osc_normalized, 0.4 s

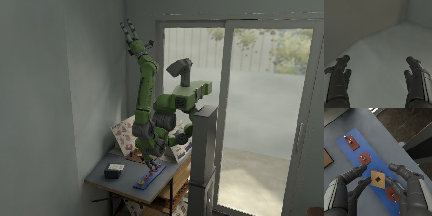R 320 -123 79, -24 -30 -92, -78 63 0, 48, tips 18 -32 147, 18 32 147, -18 23 150, -18 -23 150. L 262 287 1100, 66 -31 68, 26 -76 -60, 126, tips 18 74 147, 18 -74 147, -18 -74 147, -18 74 147. Base. Camera -486 1486 1099, 40 -87 -28, -91 -42 2

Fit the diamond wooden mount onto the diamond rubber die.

[0.002, 0.000, -0.062, 0.000, 0.000, 0.000, 0.23, 0.000, 0.000, 0.000, 0.000, 0.000, 0.000, 0.000, 0.000, 0.000, 0.000, 0.000, 0.000, 0.000, 0.000, 0.000, 0.000, 0.000, 0.000, -1.00, 0.000, 0.000, 0.000, 0.000, 0.000, 0.000, 0.000, 0.000, 0.000, 0.000, 0.000, 0.000, 0.000, 0.000, 0.000]
